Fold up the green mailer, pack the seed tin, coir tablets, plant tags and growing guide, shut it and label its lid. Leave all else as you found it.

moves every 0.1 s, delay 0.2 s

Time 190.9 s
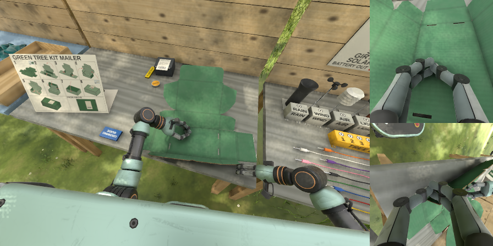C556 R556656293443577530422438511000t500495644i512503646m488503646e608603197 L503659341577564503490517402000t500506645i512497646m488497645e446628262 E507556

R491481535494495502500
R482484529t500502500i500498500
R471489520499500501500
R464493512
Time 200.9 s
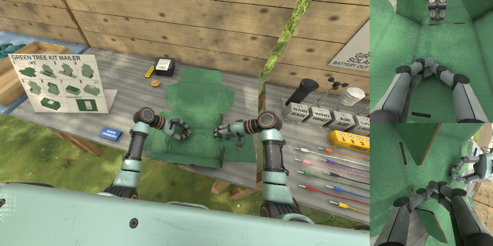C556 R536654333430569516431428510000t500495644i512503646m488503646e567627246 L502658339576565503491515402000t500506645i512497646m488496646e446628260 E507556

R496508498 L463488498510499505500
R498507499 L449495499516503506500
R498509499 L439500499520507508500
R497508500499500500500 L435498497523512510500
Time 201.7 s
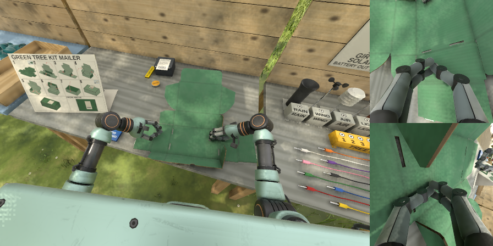C556 R533661334429569513432428510000t500498643i512504647m488504647e563627248 L464652339566572523473551418000t500506645i512497646m488497646e410624250 E507556

R498510499m500482490 L477499474520523512500
Rt500512492i500484492m500484492 L486506468519523511500
Rt500509495i500487494m500488494 L491512462520524511500
Rt500505497i500490496m500491496 L497516457519525510500
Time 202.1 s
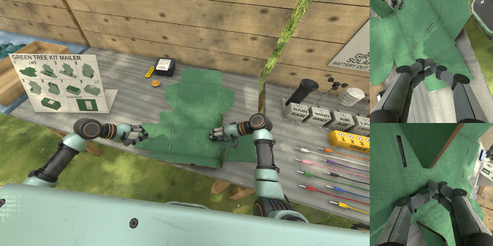C556 R533662334430570513430429510000t500501642i512503645m488502646e563627249 L451650330561575526443565450000t500506645i512497646m488497646e385609244 E507556

Rt500502500i500493498m500494498 L501518453519525510500
Rt500498501i500496499m500496499 L507516455517523508500
L512512462514520506500
L519508478508514503500
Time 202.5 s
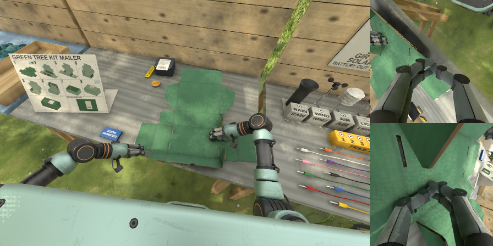C556 R533662334430570513430429510000t500501642i512504646m488503646e563627249 L449657312560576526423564492000t500506645i512497646m488497646e373594234 E507556

Ri500496498m500496498 L524503495501509500500
L521493514491509499500
Rt500499501i500495498m500495498 L515485525485512500500
Rt500501500i500493497m500493497 L510477531485512500500
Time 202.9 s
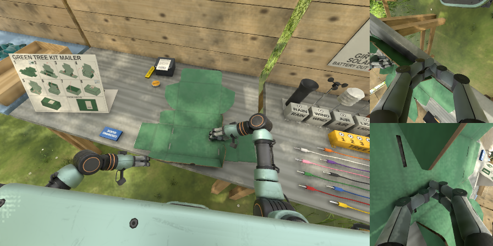C556 R533662335430570513430429510000t500500642i512504647m488504647e563627249 L457659304563575522422562511000t500506645i512497646m488497646e380600224 E507556

L511474532488509500500
R498509499499499502500t500501499i500491496m500491496 L518476525493505500500
Rt500498501i500494498m500495498 L526480518497502499500
L534487508
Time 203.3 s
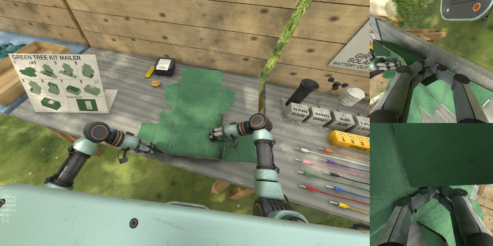C556 R533662334430570513430429510000t500501642i512504647m488504647e563627249 L462650315564577499424564511000t500506645i512497646m488498646e395617241 E507556

L537494500500499499500
L537501493500499498500
L533507489499500497500
L527509488499500496500
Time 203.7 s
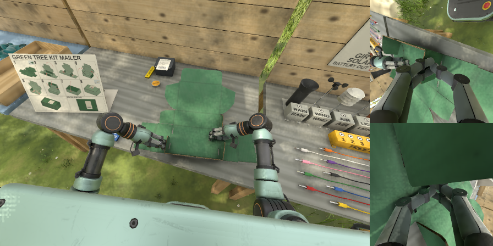C556 R533662334430570513430429510000t500501642i512504647m488504647e563627249 L476646317565576498425565511000t500506645i512499645m488498646e415626247 E507556

L522509488
L514508491500500498500
L509506493
L505504497500500499500
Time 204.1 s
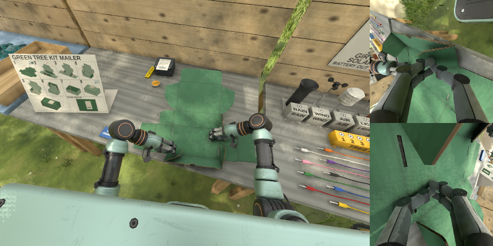C556 R533662334430570513430429510000t500501642i512504647m488504647e563627249 L486649312569573497428568510000t500506645i512498645m488498646e431630240 E507556

L503502499
L501501500
Li500501500
hold
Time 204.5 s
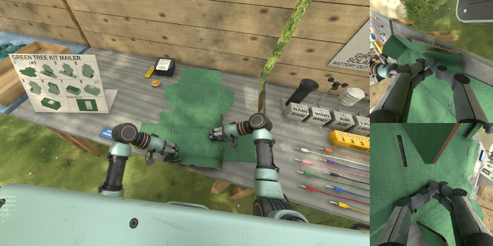C556 R533662334430570513430429510000t500501642i512504647m488504647e563627249 L488650310569572497429569511000t500506645i512498645m488498646e435630237 E507556

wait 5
L497499502
L491496505500500501500
L476490511500500504500
L461484517500500506500
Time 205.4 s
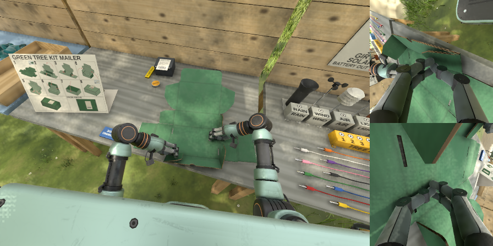C556 R533662334430570513430429510000t500501642i512504647m488504647e562627249 L488650310569572497429569511000t500506645i512497646m488498646e435630237 E507556

L451480515501500507500
L448478509501500508500
L462484504501500507500
L482492502
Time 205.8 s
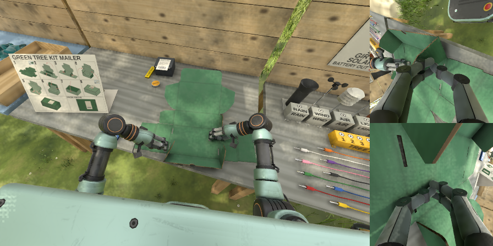C556 R533662334430570512430429510000t500501642i512504647m488504647e562627249 L473644316564577498424564511000t500506645i512498646m488498646e414626246 E507556

hold
L501500500
hold
hold
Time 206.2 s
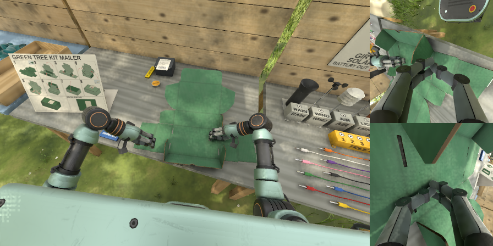C556 R533662334430570513430429510000t500501642i512504647m488504647e563627249 L463640317559581499420559512000t500506645i512498646m488498646e399619250 E507556

L494509526505505499500
L487518550510510497500
L484522563514514496500
L485522563515515496500
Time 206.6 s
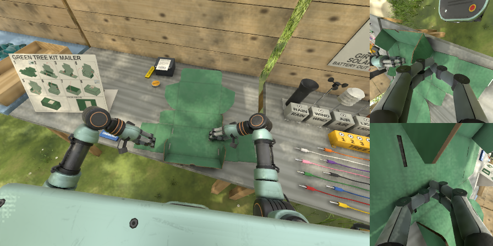C556 R533662335430570513430429510000t500501642i512504647m488504647e563627249 L463642320559580499421559515000t500506645i512498646m488498646e400620252 E507556

L486521563517516496500
L489520561518516496500
L492518556519517496500
L495517552520518495500
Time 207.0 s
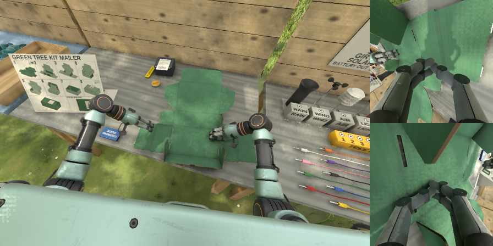C556 R533662334430570513430429510000t500501642i512504647m488504647e563627249 L457650346565576502431558543000t500506645i512498646m488498646e407620268 E507556

L500514547520518495500
L504512541520519495500
L511508532519518496500
L517505525517516496500
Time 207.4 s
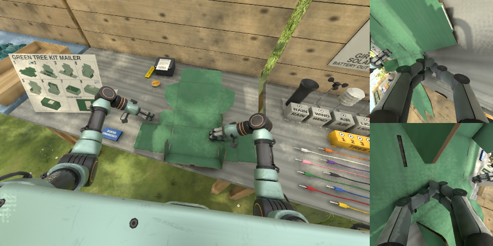C556 R533662334430570512430429510000t500501642i512504647m488504647e563627249 L455657367572569503450548572000t500506645i512498646m488498646e415614286 E507556

L524503513511510497500
L526500502504503498500
L518496491492495497500
L507491483482488494500
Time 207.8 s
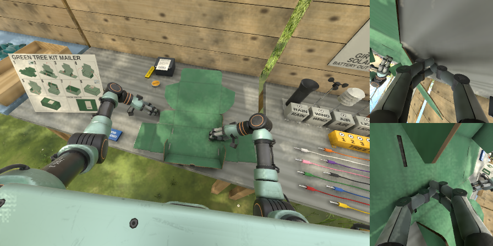C556 R533662334430570512430429510000t500501642i512504647m488504647e563627249 L462659377577563502471533590000t500506645i512498646m488498646e423607298 E507556

L503490477476483493500
L505489475475481495500
L511486473474479499500
L516485474475478502500
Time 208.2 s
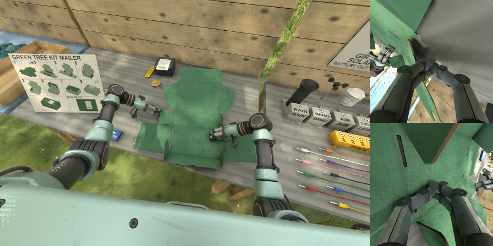C556 R534662334430571512430429510000t500501642i512504647m488504647e563627249 L466656372581559501462551577000t500507645i512500645m488500645e423612293 E507556

L520483478477476504500
L523487481480476505500
L529493484484478505500
L533498486489481504500
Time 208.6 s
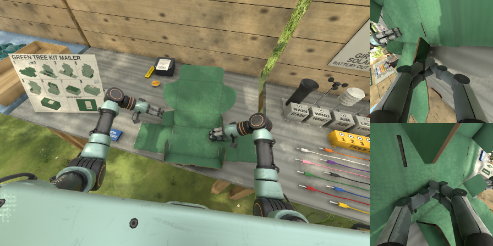C556 R533662334430570512430429510000t500501642i512504647m488504647e563627249 L471650362578562506441570540000t500507645i512499646m488498646e420620280 E507556

L537505490495488503500
L538511495499494503500
L534517500
L525518504
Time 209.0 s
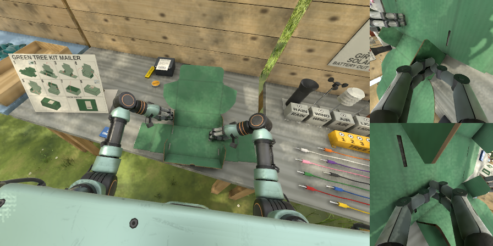C556 R533662334430570512430429510000t500501642i512504647m488504647e563627249 L484649356571568516430570512000t500507645i512498646m488498646e431625271 E507556

L515514505
L506507504t500495498i500503499m500503499
L502504502t500487493i500509495m500510495
Lt500479487i500516491m500516491
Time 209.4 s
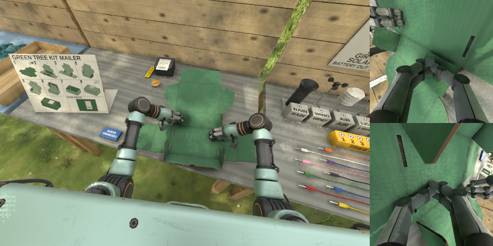C556 R533662334430570512430429510000t500501642i512504647m488504647e562627249 L494655357570569517429569511000t500506645i512498646m488498646e442626269 E507556

Lt500479487i500517491m500517491
Lt500484491i500515493m500515493
Lt500488494i500511495m500511495
Lt500493496i500507497m500507497
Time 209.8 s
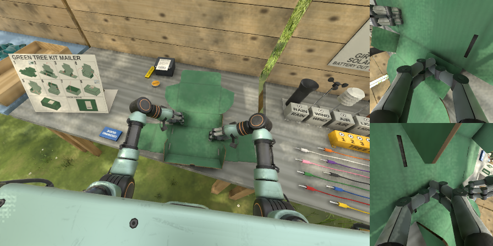C556 R533662334430570512430429510000t500501642i512504647m488504647e562627249 L495656357570569517429569511000t500503643i512500645m488500645e443626270 E507556

Lt500499499i500501499m500502499
Lt500502500i500499500m500499500
hold
L498498500t500497498i500501499m500501499
L488488498t500496498i500502499m500502499
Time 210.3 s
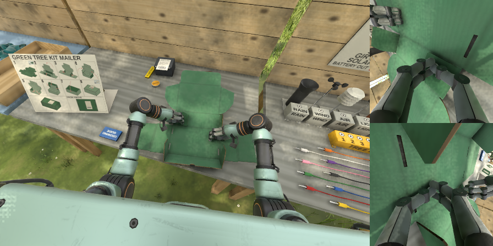C556 R533662334430570512430429510000t500501642i512504647m488504647e563627249 L495656357570569517429569511000t500506644i512499645m488499646e443626270 E507556

L476477497t500495498i500503499m500503499
L461473498501500502500t500494498m500504498
L448476500501500505500i500504498
L441484500501499509500t500504500i500494500m500494500
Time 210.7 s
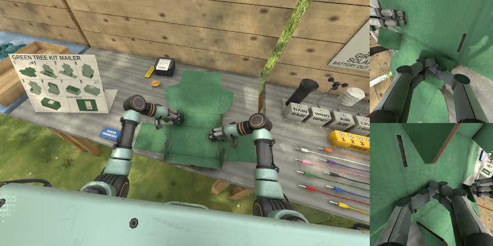C556 R533662334430570512430429510000t500501642i512505647m488504647e562627249 L488650356570570517428569511000t500505644i512499645m488499645e438626270 E507556

L437490497501498512500t500519502i500481502m500481502
L438495486502498514500t500531502i500467502m500467502
L442496474503498516500t500527501i500474501m500474501
L449495462504499519500t500518500i500480500m500480500
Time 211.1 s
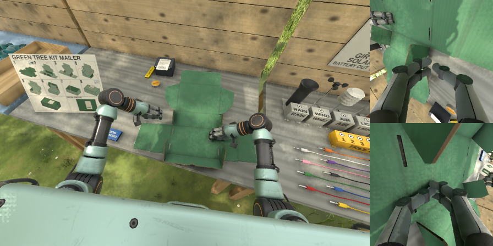C556 R533662334430570512430429510000t500501642i512504647m488504647e563627249 L464644356559578520419558511011t500516645i512488647m488488646e418623270 E507556

L457492458504501519500i500490499m500490499
L475493471502502512500
L491497489
L500500500500500501500m500499500
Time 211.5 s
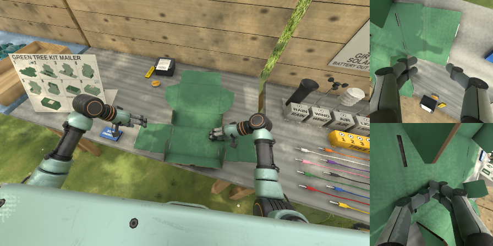C556 R533662334430570512430429510000t500501642i512504647m488504647e563627249 L443642341538589526407536513058t500539646i512463647m488463647e393614258 E507556

hold
hold
hold
hold
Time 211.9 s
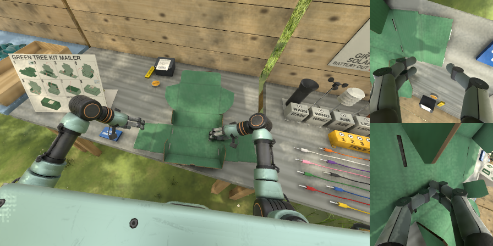C556 R533662334430570512430429510000t500501642i512504647m488504647e563627249 L442641340536589526407534514060t500539646i512462646m488462647e389612256 E507556

L501501502
hold
hold
L500500501
hold
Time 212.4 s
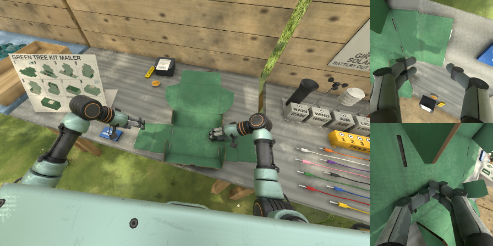C556 R533662334430570512430429510000t500501642i512504647m488504647e563627249 L442642341536589526407534514060t500539646i512462646m488462647e390612256 E507556

hold
Lt500502501i500498501m500498501
Lt500511502i500489502m500490502
Lt500519502i500481502m500482502
Lt500528500i500471500m500471500
Lt500524498i500474498m500474498
hold
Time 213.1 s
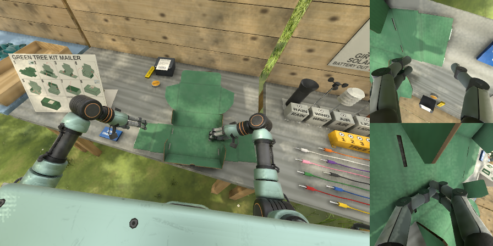C556 R533662334430570512430429510000t500501642i512504647m488504647e563627249 L442642341536589526407534514089t500554648i512447649m488448649e390612257 E507556

Lt500507498
Lt500504499
Rt500497501i500495498
Rt500498501i500494498 L501512501t500489500i500508500m500508500
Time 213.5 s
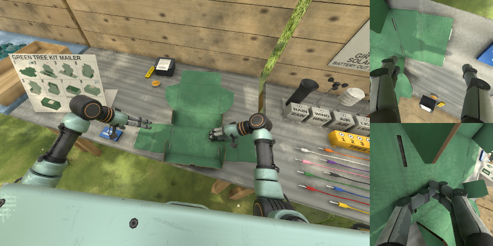C556 R533662334430570512430429510000t500501642i512504647m488504647e563627249 L442642341536589526407534514126t500574646i512426647m488427647e390612257 E507556

L502532501i500512500m500511500
L502538500t500489499i500511499m500511499
L502526499t500492499i500510499m500510499
L501511499t500494500i500511500m500511500
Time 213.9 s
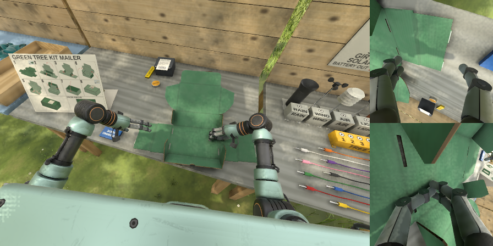C556 R533662334430570512430429510000t500501642i512504647m488504647e563627249 L443650341537589526407534514111t500565646i512436647m488436647e393615255 E507556

Lt500494500i500512500m500512500
Lt500494500i500512500m500512500
Lt500493500i500512495m500512495
Lt500493500i500510492m500510492
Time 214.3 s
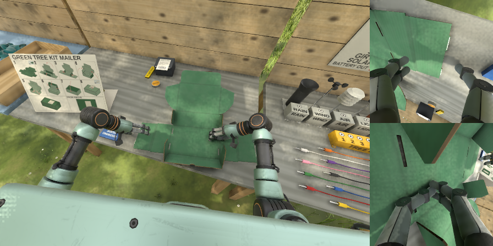C556 R533662334430570512430429510000t500501642i512504647m488504647e563627249 L443654340537589526407534514089t500556646i512450647m488450647e396618252 E507556

Lt500492500
Lt500491496
Lt500491492
Lt500496500i500504499m500504499
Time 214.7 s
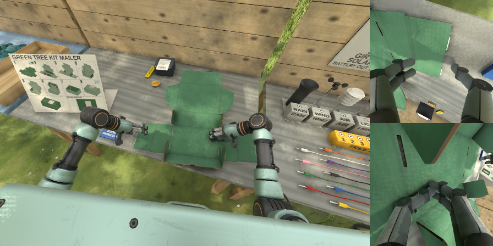C556 R533662334430570512430429510000t500501642i512504647m488504647e563627249 L443654340536589526407534514068t500547646i512462639m488462639e396618252 E507556

Lt500501500i500501500m500501500
Lt500497499i500501500m500501500
Lt500491497i500504499m500504499
Lt500498497i500499500m500499500
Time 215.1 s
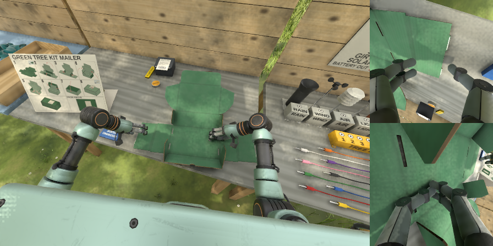C556 R533662334430570512430429510000t500501642i512504647m488504647e563627249 L443654340536589526407534514061t500542642i512463638m488464638e396618252 E507556

Lt500501497m500498500
hold
hold
L502505501i500499500
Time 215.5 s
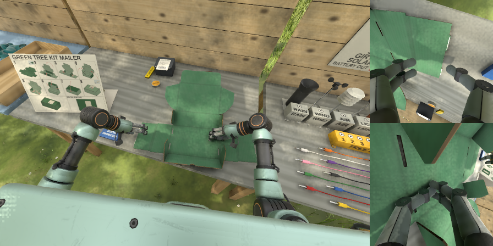C556 R533662334430570512430429510000t500501642i512504647m488504647e563627249 L443654340536589526407534514057t500538638i512463638m488463638e396618252 E507556

L504510501
L505513500
L505512500
L503508500
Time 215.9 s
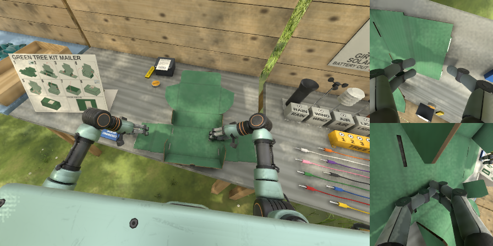C556 R533662334430570512430429510000t500501642i512504647m488504647e563627249 L444657340537589526407534514059t500539638i512462638m488463638e398619251 E507556

hold
Lt500501500
hold
L501501500
L502500500t500502500
L504499500t500502501
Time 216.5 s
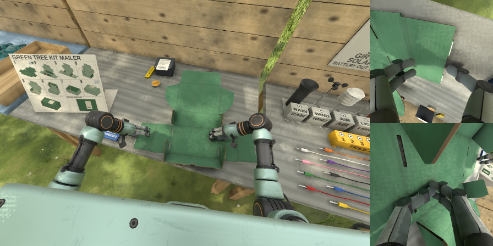C556 R533662334430570512430429510000t500501642i512504647m488504647e563627249 L445659340536589526407534514058t500538637i512462638m488463638e401620250 E507556

L507499500t500502501
L509499500
hold
L503500501
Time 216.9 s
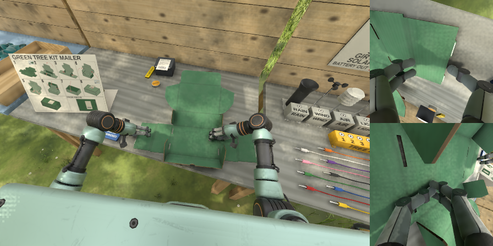C556 R533662334430570512430429510000t500501642i512504647m488504647e563627249 L446659340536590526407534514060t500540637i512462638m488463638e403621250 E507556

hold
hold
L502500500t500499500
L503500500
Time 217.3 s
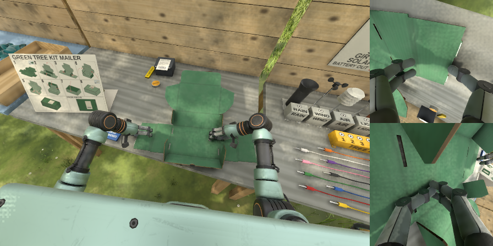C556 R533662334430570512430429510000t500501642i512504647m488504647e563627249 L448659340536590526407534514061t500540638i512462638m488463638e405622250 E507556

L503501500
hold
Lt500497500
Lt500496500
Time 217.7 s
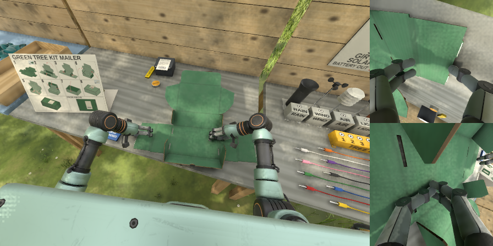C556 R533662334430570512430429510000t500501642i512504647m488504647e563627249 L448659340536590526407533514062t500542638i512462638m488463638e405623250 E507556

L501500500
L501497500
L501492501t500495499
L504484500
L508477500t500495499
L514473499t500494499
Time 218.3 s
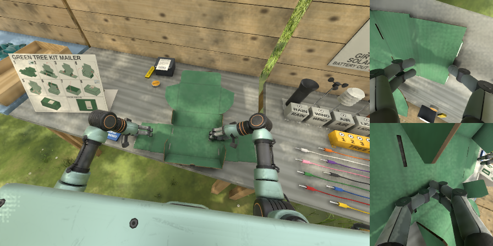C556 R533662334430570512430429510000t500501642i512504647m488504647e563627249 L448657340536590526407533514061t500541638i512462638m488463638e405622251 E507556

L519472499t500492499
L526474498
L525480498499500498500t500490498
L506489500499500494500t500489498
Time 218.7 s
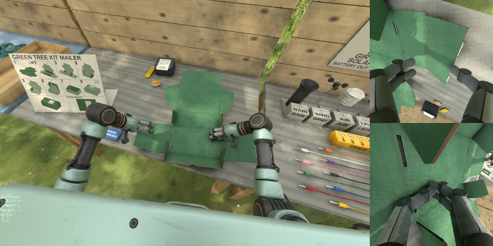C556 R534662334430570512430429510000t500501642i512504647m488504647e563627249 L452647339536590526407533514064t500543638i512462638m488463638e407623254 E507556

L481503503498501491500
R498509498 L463521505498501488500t500497500
Rm500494498 L460533505498500486500t500504501
L473526504499499490500t500506501
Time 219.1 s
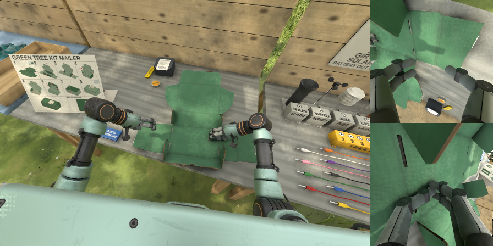C556 R533662334430570512431429510000t500501642i512504647m488504647e562627249 L453642339540588525409538514054t500534636i512462638m488463638e403621256 E507556

L489510502
hold
hold
hold
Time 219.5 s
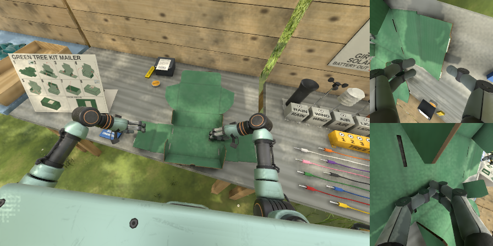C556 R534662334430570512430429510000t500501642i512504647m488504647e563627249 L443651341552582523415550513059t500538637i512462638m488463638e388611252 E507556

hold
L513510502500500497500
L525519503499500493500
L532512501499500494500
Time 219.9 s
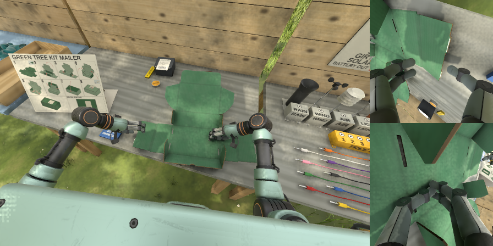C556 R533662334430570512430429510000t500501642i512504647m488504647e563627249 L443652341552582523415550513059t500539637i512462638m488463638e387611252 E507556

L533496498499500495500
L533479497t500490500
L530467497t500486500
L529461497t500482500
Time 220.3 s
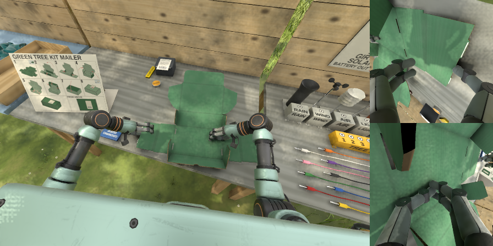C556 R534662334430570512430429509000t500501642i512504647m488504647e564627249 L454654340557579522418556512071t500551637i512462638m488463638e399619252 E507556

L532462497t500481499
L535468497t500484499
L535469497
L538474495t500496500
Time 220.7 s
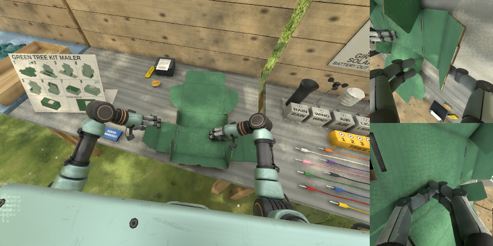C556 R533662334430570512430429509000t500501642i512504647m488504647e563627249 L464639339558579522418557512056t500536637i512462638m488463638e405622255 E507556

L541479495500500499500t500500501
L543485495500500497500t500502501
L542491495499500494500t500503501
L535496496499500493500t500504500
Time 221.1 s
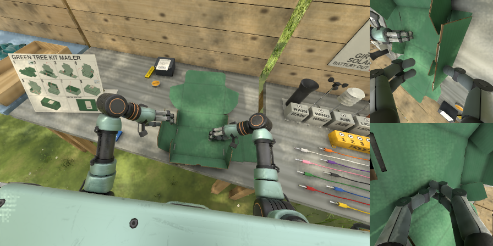C556 R533662334430570512430429509000t500501642i512504647m488504647e563627249 L480629337559578523419558512052t500532637i512462638m488463638e428628259 E507556

L523499497499500494500t500504499i500504494m500504494
L496497501500500500500t500504499i500512492m500512492
L471494505501499505500i500512494m500511494
L454493508502499507500i500510497m500510497
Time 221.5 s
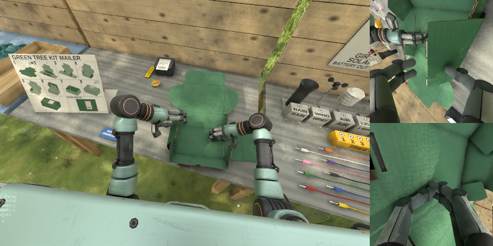C556 R533662334430570512430429509000t500501642i512504647m488504647e562627249 L492628335565573521424564511053t500535636i512465635m488466635e448629257 E507556

L448495508502499505500i500506499
L449499507i500506500m500505500
L454504505501500497500i500505500m500505500
L458506505500500494500t500496498i500501500m500501500
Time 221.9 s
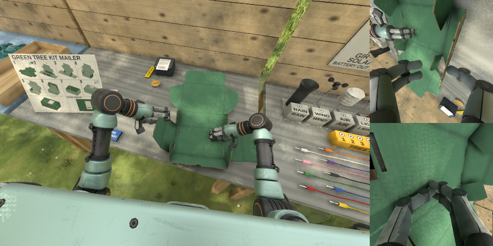C556 R533662334430570512430429509000t500501642i512504647m488504647e563627249 L473625338558578525419557512044t500538636i512477631m488477630e424627262 E507556

L456507505500500493500t500490493i500504498m500504498
L454508505500500493500t500493494i500502500m500502500
L456508505500499494500t500489496
L473504504500499496500t500493499
